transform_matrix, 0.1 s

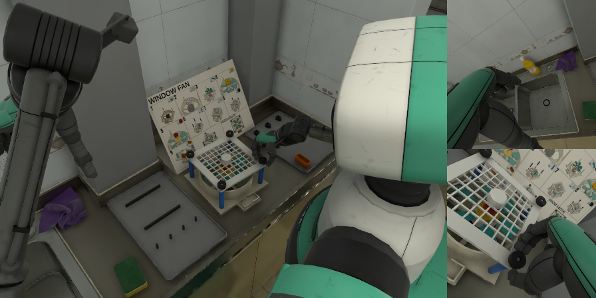R 335 -419 908, 2 0 -100, 95 -33 2, 31, tips 15 23 124, 23 70 125, 6 69 125, -10 40 66, -21 39 60. L 424 172 1387, 0 0 -100, -100 0 0, 96, tips 15 12 123, 21 -106 124, 4 -106 125, -13 -107 122, -28 -104 102. Base. Camera 59 357 1719, 35 -64 -69, -87 -49 1
right matrix: 0.326 0.945 0.017 0.335 0.945 -0.326 0.001 -0.419 0.006 0.016 -1.000 0.908; gripper: 0.031; thumb: 0.015 0.023 0.124; index: 0.023 0.070 0.125; middle: 0.006 0.069 0.125; ring: -0.010 0.040 0.066; little: -0.021 0.039 0.060
left matrix: 0.000 -1.000 -0.001 0.424 -1.000 0.000 -0.002 0.172 0.002 0.001 -1.000 1.387; gripper: 0.096; thumb: 0.015 0.012 0.123; index: 0.021 -0.106 0.124; middle: 0.004 -0.106 0.125; ring: -0.013 -0.107 0.122; little: -0.028 -0.104 0.102
base: 0.000 0.000 0.000

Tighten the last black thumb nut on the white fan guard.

right matrix: 0.326 0.945 0.015 0.335 0.945 -0.326 0.009 -0.419 0.014 0.011 -1.000 0.908; gripper: 0.023; thumb: 0.015 0.028 0.124; index: 0.023 0.065 0.125; middle: 0.006 0.065 0.125
left matrix: 0.000 -1.000 0.000 0.424 -1.000 0.000 -0.002 0.172 0.002 0.000 -1.000 1.387
